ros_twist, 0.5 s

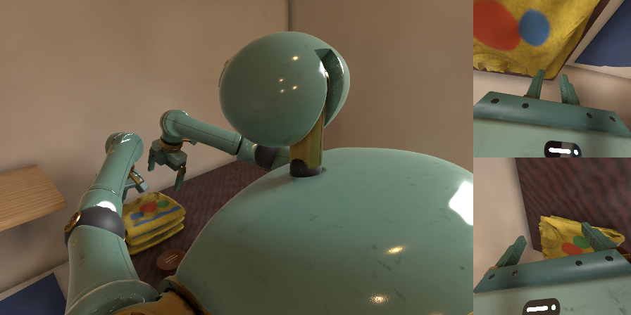R 697 -114 132, 42 10 -90, -88 -22 -43, 110. L 707 56 101, 42 19 -89, -13 98 15, 32. Base. Camera -72 265 487, 69 -64 -35, -70 -72 -6

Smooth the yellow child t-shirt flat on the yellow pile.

right_twist: {linear: {x: -0.002, y: -0.001, z: 0.001}, angular: {x: 0.00, y: 0.00, z: 0.00}}
right_gripper: {position: 0.110}
left_twist: {linear: {x: 0.002, y: 0.002, z: -0.035}, angular: {x: -0.02, y: 0.00, z: 0.02}}
left_gripper: {position: 0.032}
cmd_vel: {linear: {x: 0.000, y: 0.000}, angular: {z: 0.000}}
